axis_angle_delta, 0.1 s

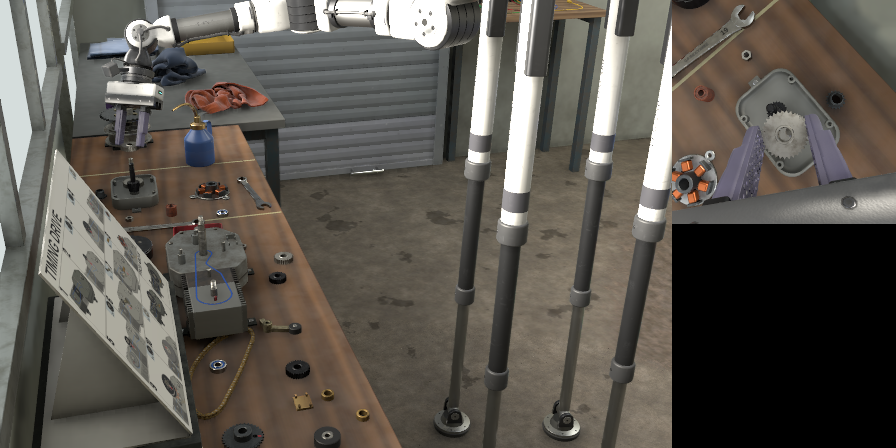R 879 -107 124, 11 46 -88, 97 -24 0, 36. Base. Camera 491 1485 690, -3 -90 -43, -100 3 0

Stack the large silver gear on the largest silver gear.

position: 0.2 0.0 -1.4; rotation: -0.61 -0.73 -0.32 0.6; gripper: 0.0
base: 0.0 0.0 0.0
